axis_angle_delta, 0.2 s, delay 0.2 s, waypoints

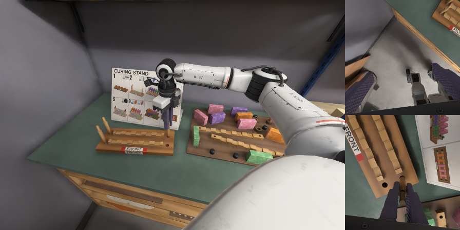R 506 -291 107, 0 0 -100, 35 -94 0, 15. L 480 215 404, 0 0 -100, 0 -100 0, 128. Base. Head -36 40. Camera 139 -50 533, 62 -45 -64, -59 -81 0

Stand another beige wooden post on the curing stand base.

right position: 0.0 0.1 -1.8; rotation: -0.55 -0.84 0.01 0.5; gripper: 0.0
left position: 0.0 0.1 0.0
base: 0.0 0.0 0.0
head: 0.3 -0.2
